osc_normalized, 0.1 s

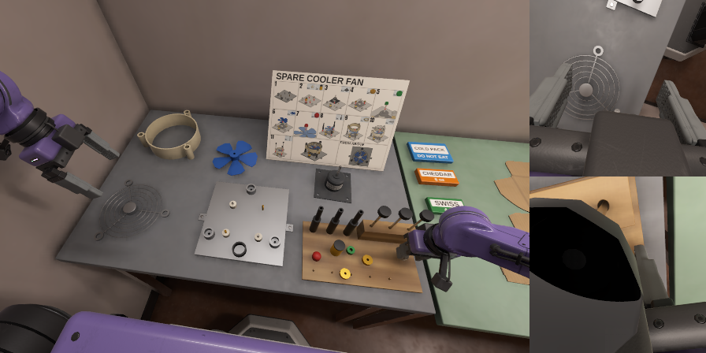R 380 -343 48, 12 0 -99, 0 -100 0, 36. L 381 396 273, 6 -37 -93, -99 -17 1, 94. Base. Head 8 54. Camera 122 10 682, 58 8 -81, 13 -99 0

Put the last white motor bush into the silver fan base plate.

[0.007, -0.002, -0.044, 0.000, 0.000, 0.000, 0.24, 0.000, 0.000, 0.000, 0.000, 0.000, 0.000, -1.00, 0.000, 0.000, 0.000, 0.000, 0.000]
